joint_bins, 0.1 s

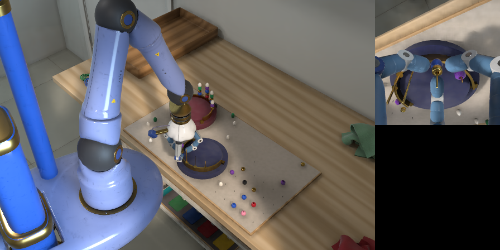R joints -40 18 -27 142 23 23 -57, 335 72 61, 0 1 -100, 66 75 1, 23, tips 0 -20 132, 17 10 132, -17 9 132. Torso joints 528. Base. Camera -158 -833 1141, 36 64 -68, 86 -50 -1

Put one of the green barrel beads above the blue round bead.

125 125 125 128 125 130 131 45 128 128 128 128 128 128 128 128 128 128 128 128 128
